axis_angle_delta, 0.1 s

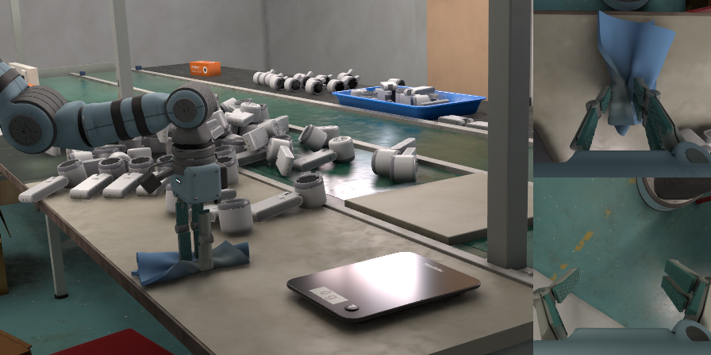R 429 -355 848, 0 0 -100, 0 100 0, 120. L 447 337 778, -5 5 -100, -70 71 7, 37. Camera 908 -738 1163, -30 93 -23, 95 29 -6

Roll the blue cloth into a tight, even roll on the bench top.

right position: 0.0 0.0 0.0
left position: -0.3 0.3 -0.3; rotation: -0.06 -0.99 0.10 0.3; gripper: 2.9
